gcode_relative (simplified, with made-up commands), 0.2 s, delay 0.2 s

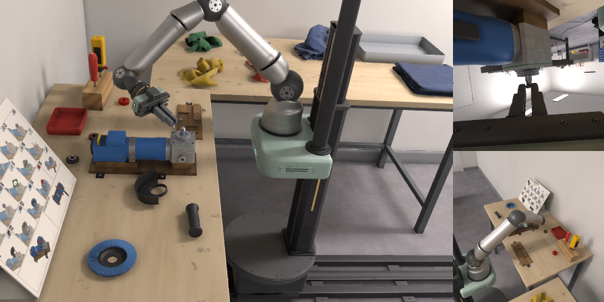R 438 246 138, -68 67 -29, -71 -71 2, 8. Camera 418 1464 847, -11 -83 -55, -99 7 8

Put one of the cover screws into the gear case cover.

G91 G1 X-0.7 Y-0.1 Z-4.1 A0.0 B0.0 C0.0 S6.0
